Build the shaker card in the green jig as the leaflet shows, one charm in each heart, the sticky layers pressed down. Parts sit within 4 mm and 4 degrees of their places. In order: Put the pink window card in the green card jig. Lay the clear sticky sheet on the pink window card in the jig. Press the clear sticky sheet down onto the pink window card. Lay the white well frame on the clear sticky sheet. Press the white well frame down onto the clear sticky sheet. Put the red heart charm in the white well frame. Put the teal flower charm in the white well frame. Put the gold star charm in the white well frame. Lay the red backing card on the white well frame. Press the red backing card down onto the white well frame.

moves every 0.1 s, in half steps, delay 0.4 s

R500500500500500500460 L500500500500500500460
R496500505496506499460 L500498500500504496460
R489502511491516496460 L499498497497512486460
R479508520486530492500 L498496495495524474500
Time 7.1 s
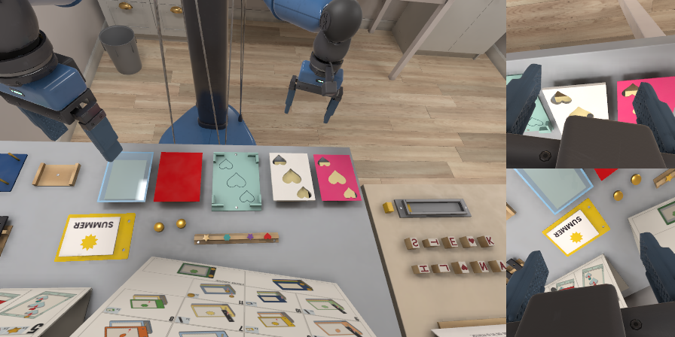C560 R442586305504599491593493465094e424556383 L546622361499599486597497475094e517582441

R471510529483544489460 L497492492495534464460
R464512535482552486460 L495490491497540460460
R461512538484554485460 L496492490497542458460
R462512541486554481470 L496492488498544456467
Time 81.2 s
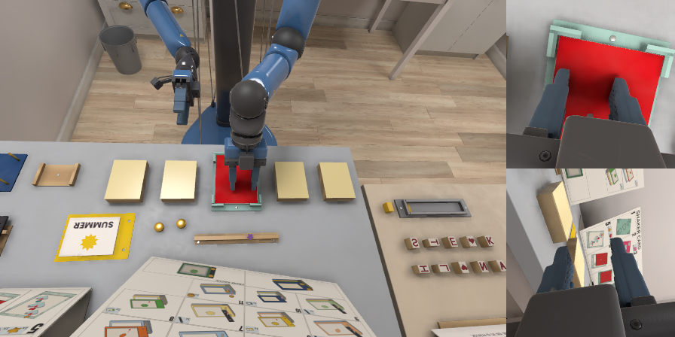C560 R463632359506499400499400501039e418609481 L507645316502591459400500494042e534609413

L446492557500500500500
L461502547
L486510517
L499520497502500501500
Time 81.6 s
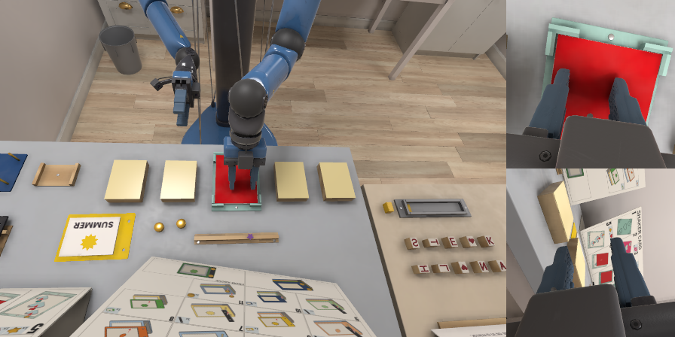C560 R463632358505500400499400500039e418609481 L504644319502592460400499494042e533610414

L502524492
L503522495
L503520495
L502506496
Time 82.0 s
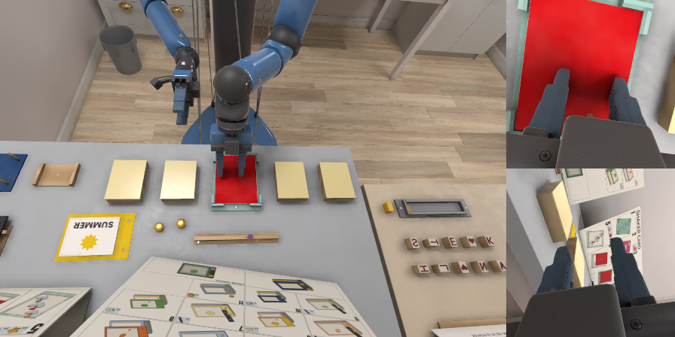C560 R463632359505499400499400501039e418609481 L499645325502592460400500494042e532611418

L507490504
L530488530502500501500
L549494553503500499500
L536504542
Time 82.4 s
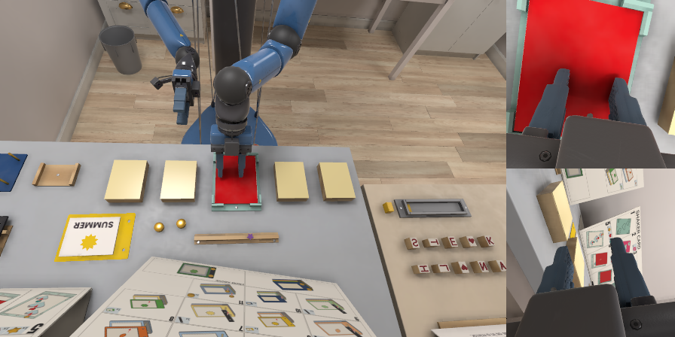C560 R463632359505499400499400501039e418609481 L499645325502592460400500494042e532611417

L512510516502500501500
L501518498
L499524493
L500522496500500500500
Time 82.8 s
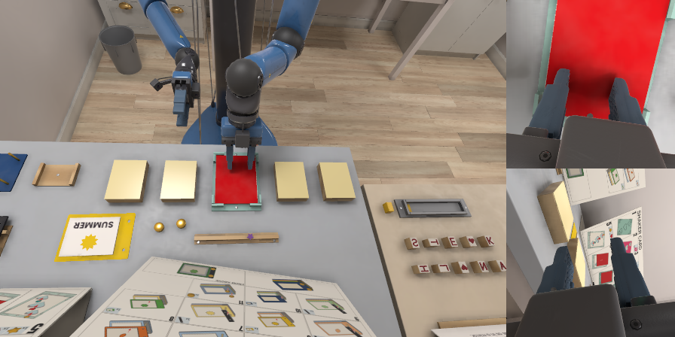C560 R463632358506500400499400500039e418609481 L506644333502592462400500494042e537614424

L500518496
L499504497
L501484498
L505462498
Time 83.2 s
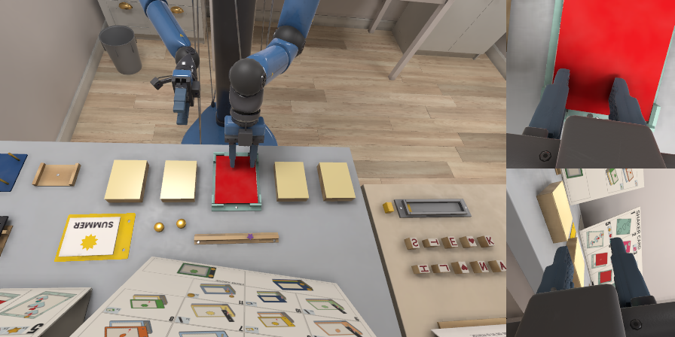C560 R463632359506499400499400501039e418609481 L506645333502592462400500494042e537614425

L518450501500500500508
L546452500
L573456496
L585464494
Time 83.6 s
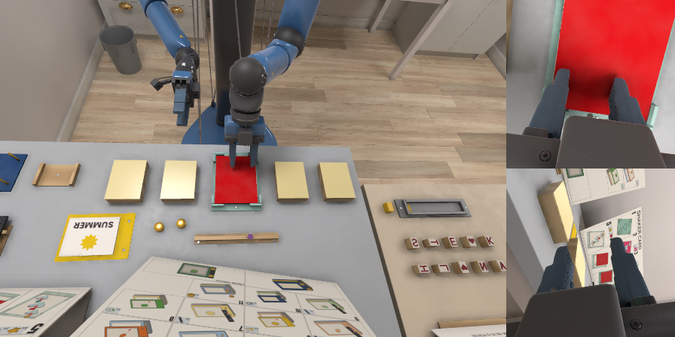C560 R463632358505500400499400500039e418609481 L507641333502593462400500494042e537614424

L586468492
L583468493
L578470494
L558478497
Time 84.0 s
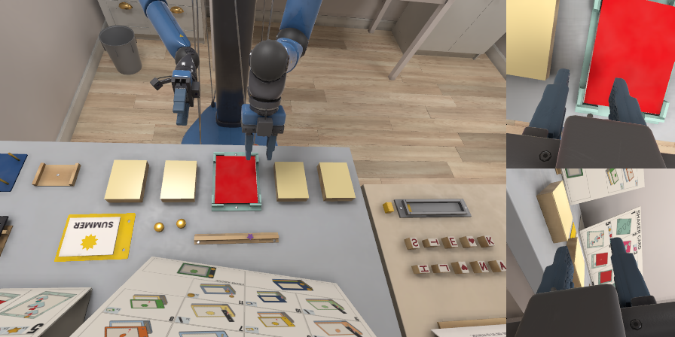C560 R463632358506500400499400500039e418609481 L521631332502593462400499494050e540614422

L538484498
L519492499
hold
hold
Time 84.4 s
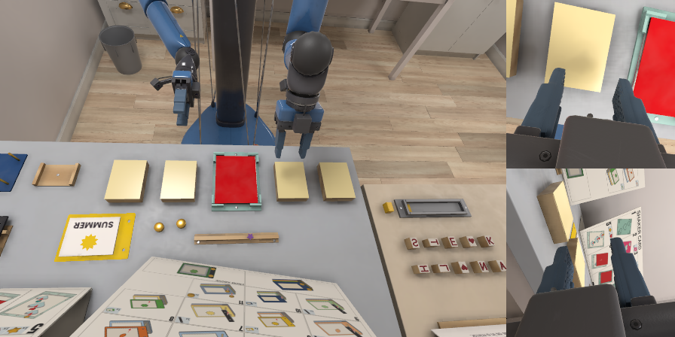C560 R463632358506500400499400500039e418609481 L537625331502593462400499494050e545614420

hold
L487506491500500500476
L470512475
L452518458498500499500
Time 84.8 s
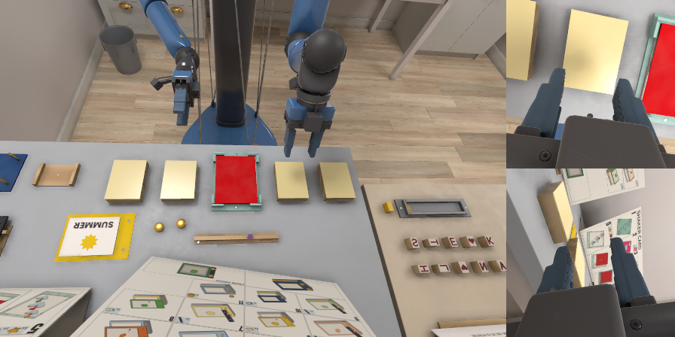C560 R463632358505500400499400500039e418609481 L540624331502593462400500494050e546613420

L435524447496500500500
L429526442496500500500
L428526441496500500500
L428526441496500500500
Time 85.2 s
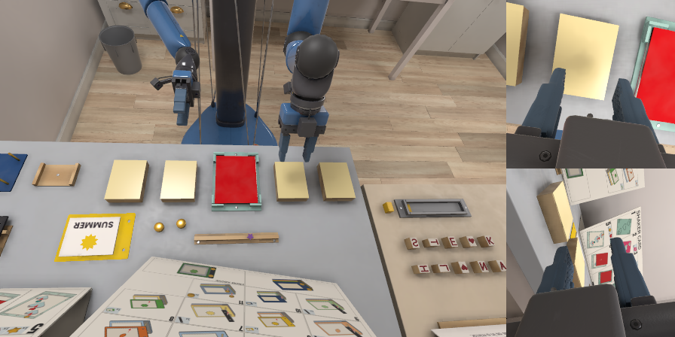C560 R463632358505500400499400500039e418609481 L534627326502592462400500494035e543612416

L428526441496500500500
L431528442496500500500
L439534449
L459540467497502501500
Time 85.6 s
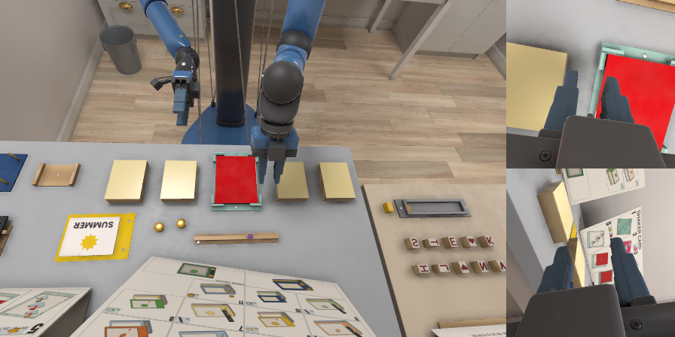C560 R463632358505500400499400500039e418609481 L518633312503591460400500494026e537607408

L481542485
L495534502
L500520509
L501510510
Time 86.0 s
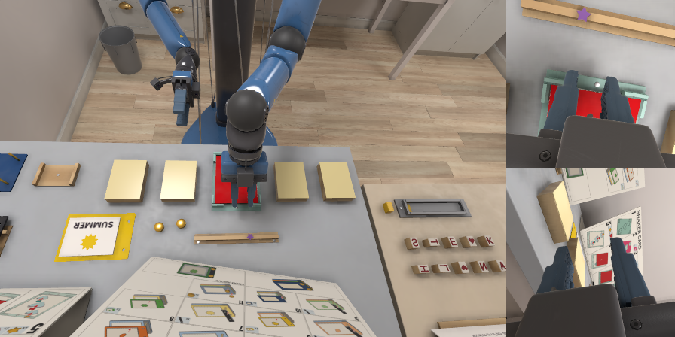C560 R463632358505500400499400500039e418609481 L505641301503591458400501494026e530601400

L500502509
hold
hold
L500502500
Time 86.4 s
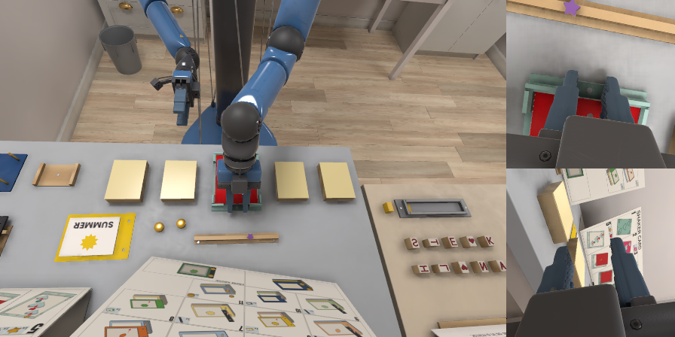C560 R463632358505500400499400500039e418609481 L504646302503590457400500494026e531602402

L499498497500500500516
L495486504
L490476515
L483484527502500501500
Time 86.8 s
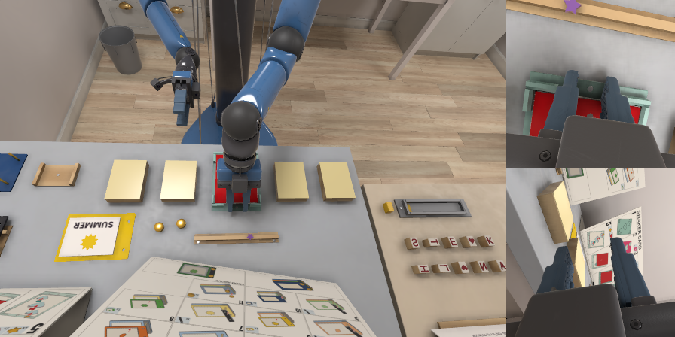C560 R463632358505500400499400500039e418609481 L504646302503590457400500494026e531603402

L480496533
L486500522
hold
hold
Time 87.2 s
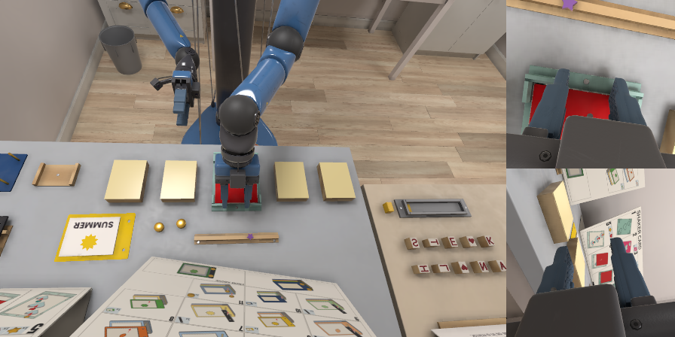C560 R463632358505500400499400500039e418609481 L502643306502590457400500494042e530604404

hold
hold
L499506497
L497514496503500499500
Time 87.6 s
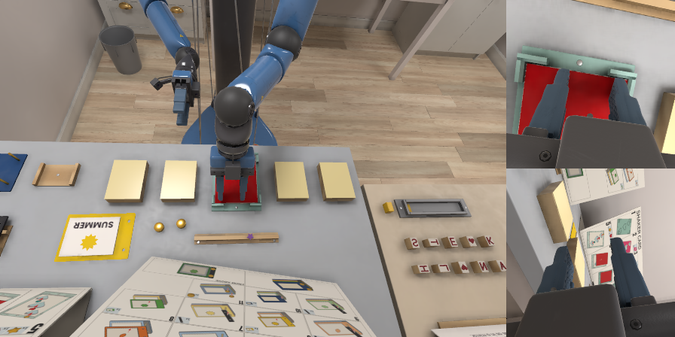C560 R463632358505500400499400500039e418609481 L500643308502590457400500494042e530605406

L498518495
L498520495500500500500
L501520498
L501518498
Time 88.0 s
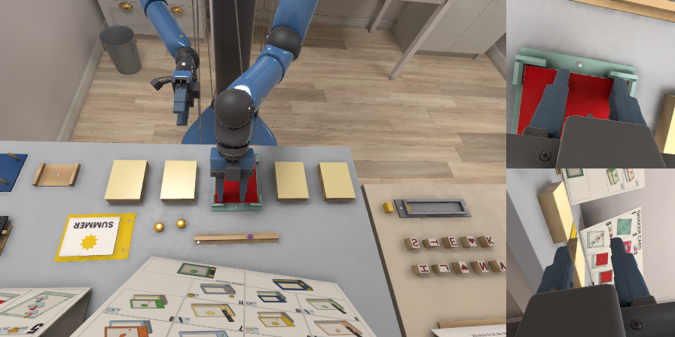C560 R463632358505500400499400500039e418609481 L500644308503591458400500494042e529604405

L500510500
L501498503
L501492503
L503486506
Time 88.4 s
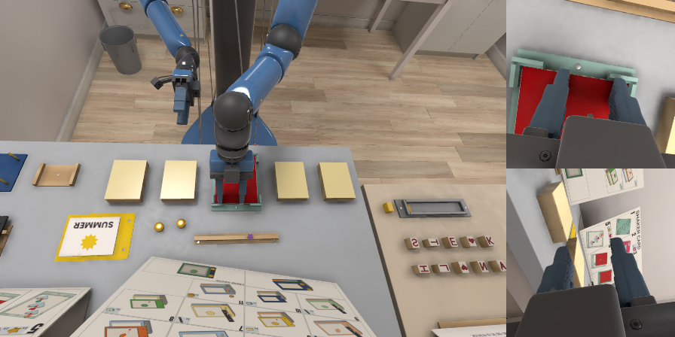C560 R463632359505499400499400501039e418609481 L500645307502590457400500494042e529604405

L526488532502500501500
L548498555
L537506540503500499500
L514512512
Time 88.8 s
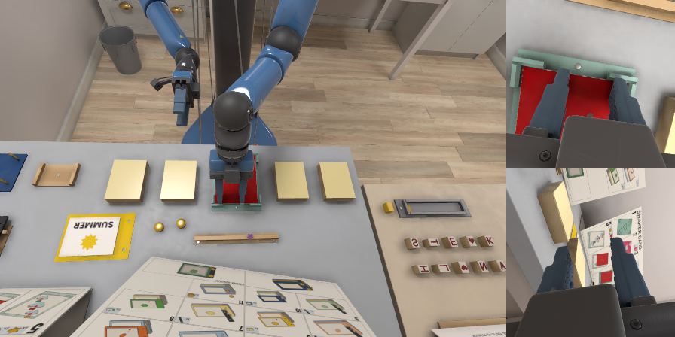C560 R463632358505500400499400500039e418609481 L500643308503591458400500494042e529604405

L501520498
L498524495
L499520497
hold
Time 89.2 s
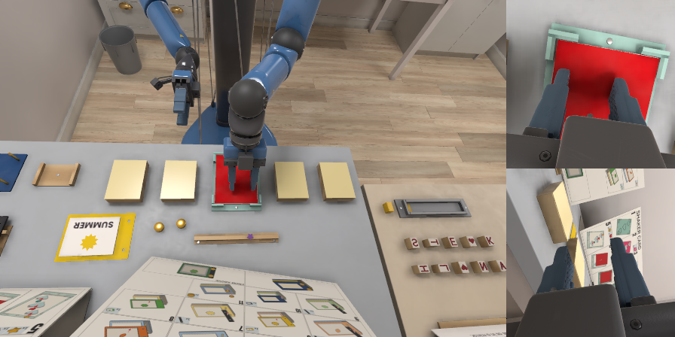C560 R463632359505499400499400500039e418609481 L507644316502592460400500495042e534609412

L500510500
L499500502
L499492502
L494486506
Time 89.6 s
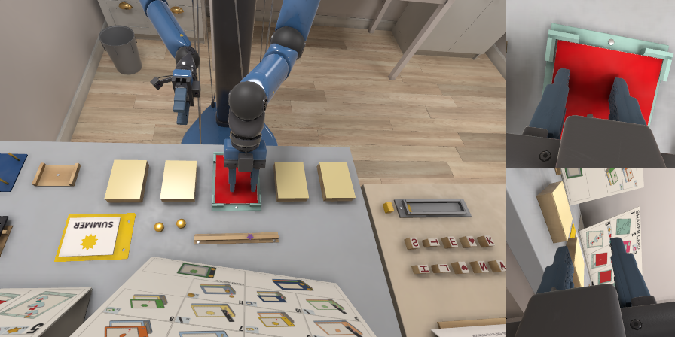C560 R463632359506499400499400501039e418609481 L507645315502591459400500494042e534609412

L470488534
L447498560502500501500
L461508543
L486512513
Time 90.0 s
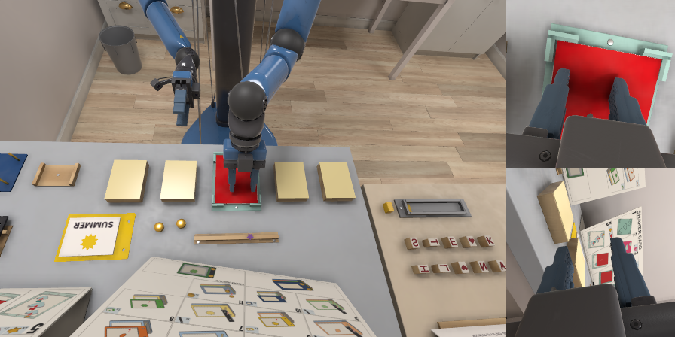C560 R463632358505500400499400500039e418609481 L506643316503592460400500494042e533609412

L499518497
L503522495
L504522497
L504520497
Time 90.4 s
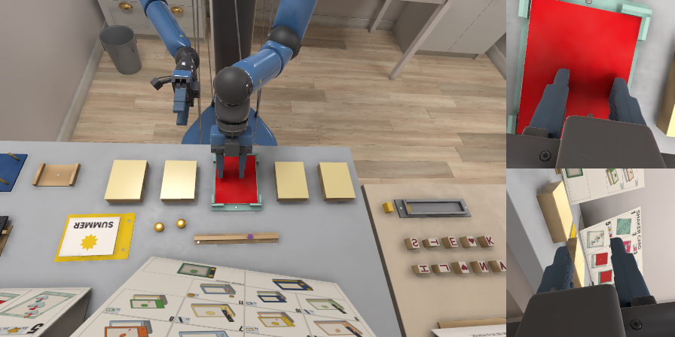C560 R463632359505500400499400500039e418609481 L499644324502592461400500494042e532611417

L503510499
L503500499
L502494501
L506488506
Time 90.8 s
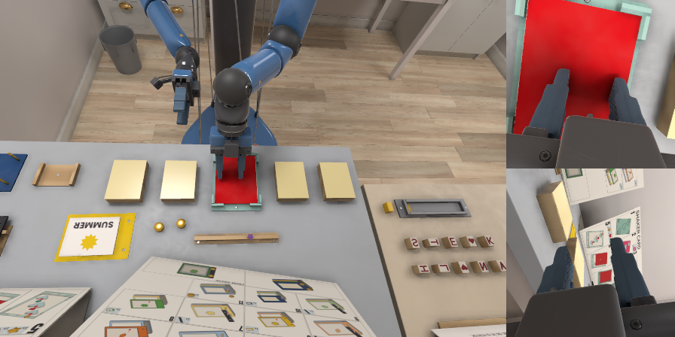C560 R463632359505499400499400501039e418609481 L499645324502592460400500494042e532610416

L529488531500500500500
L549496553503500499500
L536508540
L511514513502500501500
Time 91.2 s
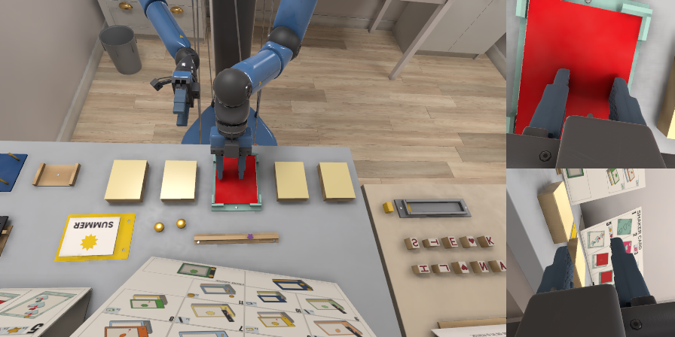C560 R463632358506500400499400500039e418609481 L499644324502592461400500494042e532611417

L501520498
L498522495
L500520496
L499518497
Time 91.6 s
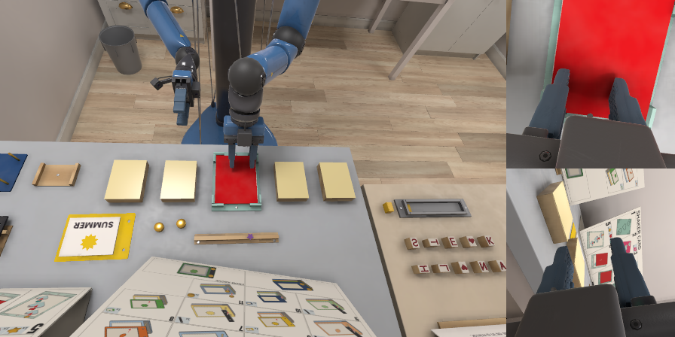C560 R463632359505499400499400500039e418609481 L506644332502593462400500495042e536614424

L501510498
L500500500
L500492500
L500482500
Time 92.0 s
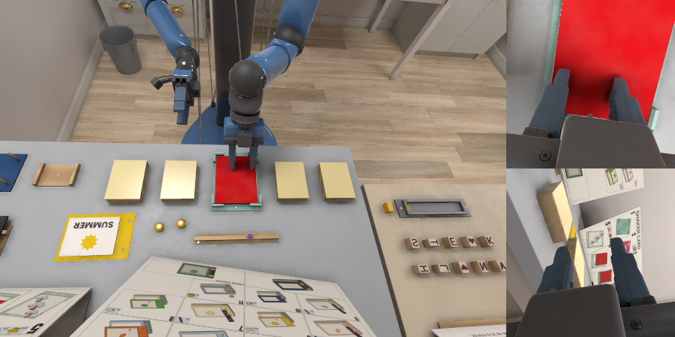C560 R463632359505499400499400501039e418609481 L506645332502592462400500494042e536614424

L506464501
L519452499500500500508
L545454497
L571460495
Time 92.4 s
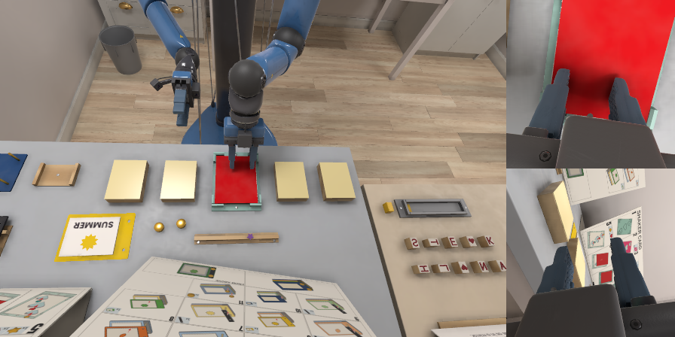C560 R463632358505500400499400500039e418609481 L506643332502593463400500494042e536614423

L582466494
L585466494
L582466494
L575470495
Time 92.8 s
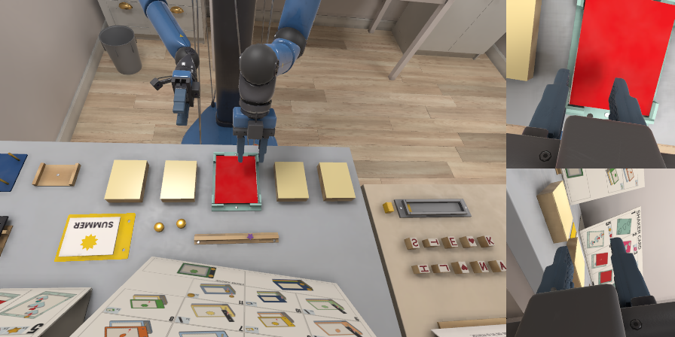C560 R463632358506500400499400500039e418609481 L515633331502593463400500495049e538614421

L556478496
L538484498
L519492499
hold
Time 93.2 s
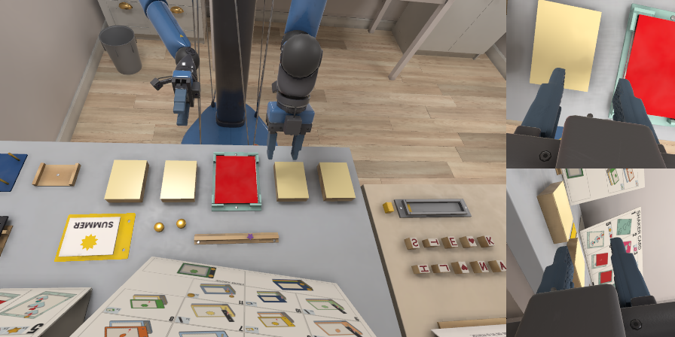C560 R463632358506500400499400500039e418609481 L534626330502593463400500495050e544613420

L500500500
hold
L498500499500500500476
L488506489
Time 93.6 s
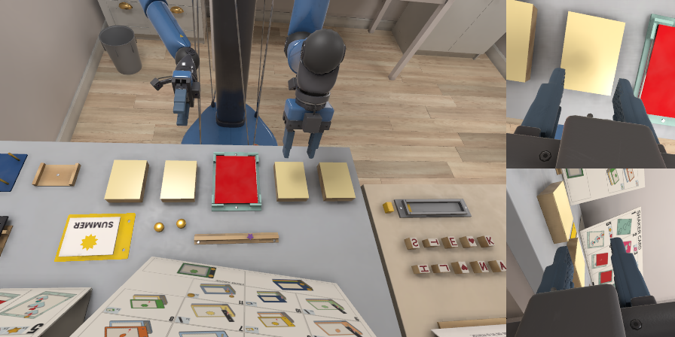C560 R463632358505500400499400500039e418609481 L539624330502593463400500495050e545613419

L472512476498500499500
L455518462
L440524452496498500500
L432526445
L430528444496500500500
L430528444495500502500
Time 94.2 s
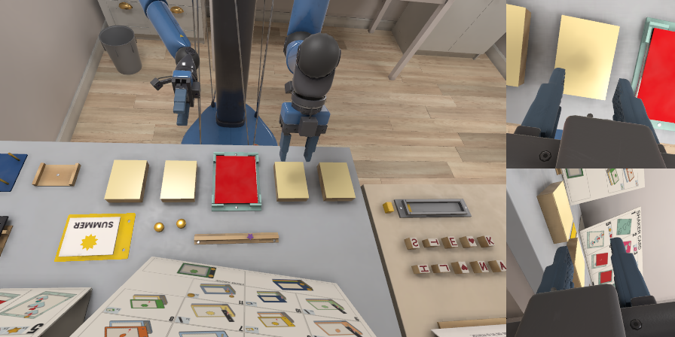C560 R463632358505500400499400500039e418609481 L535626326503593462400500494042e543612416

L432528445495500502500
L435528447
L441532453496500500500
L461540468
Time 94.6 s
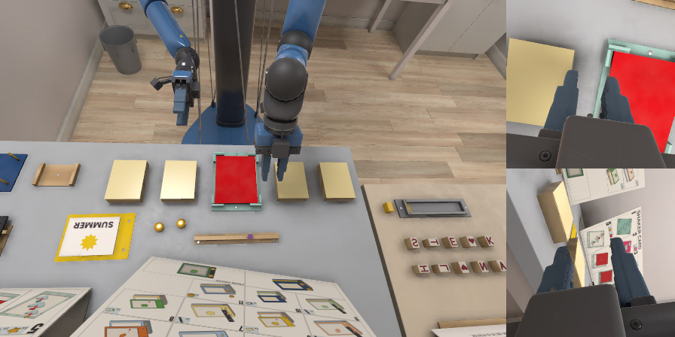C560 R463632358505500400499400500039e418609481 L520632314503592460400501494026e537607408

L483544486
L494534499
L499520506
L501510510
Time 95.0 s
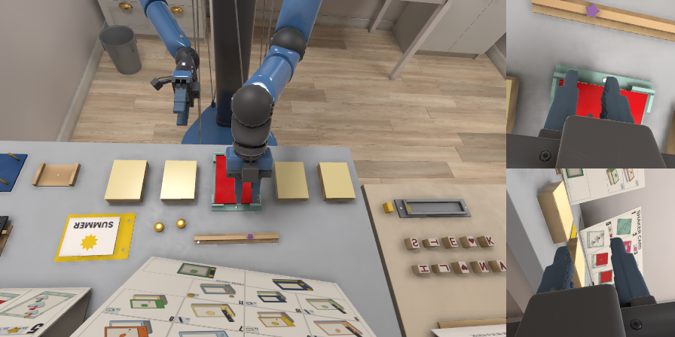C560 R463632358505500400499400500039e418609481 L506639303503590457400500493026e531602401

L501504512
hold
hold
L500502504
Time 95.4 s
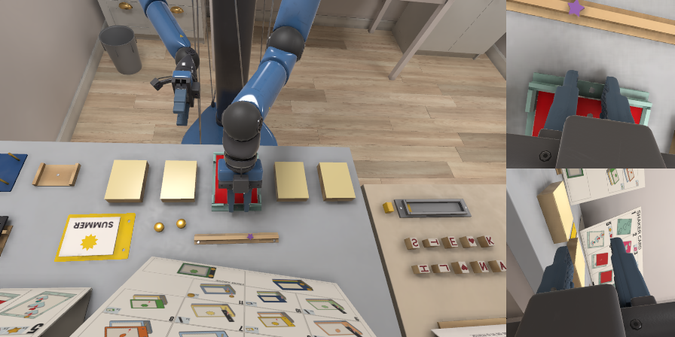C560 R463632358505500400499400500039e418609481 L505646303503590457400500493026e531603403

L501500503502500501516
L500488509
L500478525504500500500
L498484554
